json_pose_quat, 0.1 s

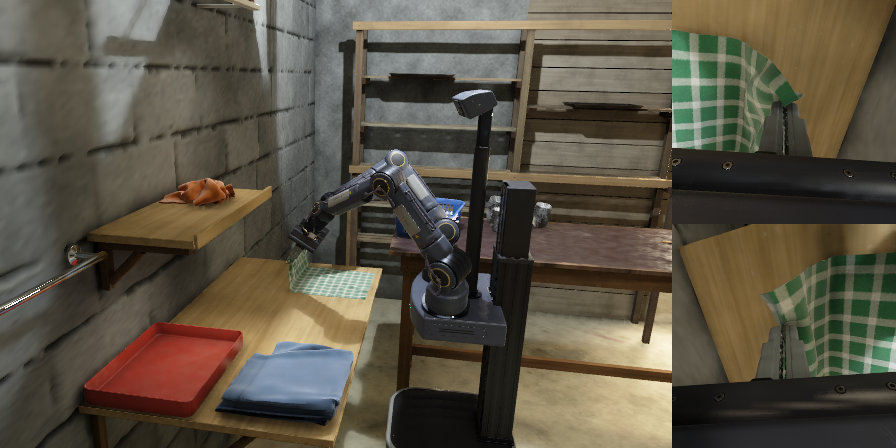R 621 -139 106, 53 -5 -85, -85 8 -53, 3. L 625 28 110, 53 4 -85, 85 7 53, 2. Base. Camera 177 1826 770, 15 -95 -27, -99 -16 2
{"right": {"position": [0.621, -0.139, 0.106], "rotation": [0.185, -0.648, 0.710, -0.202], "gripper": 0.003}, "left": {"position": [0.625, 0.028, 0.110], "rotation": [0.186, 0.652, 0.706, 0.203], "gripper": 0.002}, "base": [0.000, 0.000, 0.000]}

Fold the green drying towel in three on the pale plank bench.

{"right": {"position": [0.619, -0.140, 0.106], "rotation": [0.185, -0.648, 0.710, -0.203], "gripper": 0.006}, "left": {"position": [0.623, 0.028, 0.110], "rotation": [0.186, 0.652, 0.706, 0.204], "gripper": 0.005}}
